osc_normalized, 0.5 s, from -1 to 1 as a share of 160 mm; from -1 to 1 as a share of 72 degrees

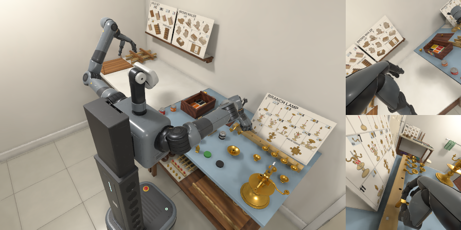R 712 -299 60, 24 -5 -97, -34 -94 -4, 0, tips 17 35 107, 25 55 109, 6 44 64, -13 41 58. L 399 549 425, 1 0 -100, -98 20 -1, 96, tips 17 13 122, 29 -106 123, 6 -107 125, -18 -107 121. Base. Camera -379 -572 966, 59 50 -63, 68 -73 5

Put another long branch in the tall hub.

[0.166, -0.199, 0.660, 0.000, 0.005, 0.376, 1.00, 0.004, 0.011, -0.006, 0.000, -0.009, -0.009, 0.000, 0.006, -0.003, -0.001, 0.007, -0.006, 0.006, 0.000, -0.005, 0.000, 0.000, 0.000, -1.00, 0.000, 0.000, 0.000, 0.000, 0.000, 0.000, 0.000, 0.000, 0.000, 0.000, 0.000, 0.000, 0.000, 0.000, 0.000]
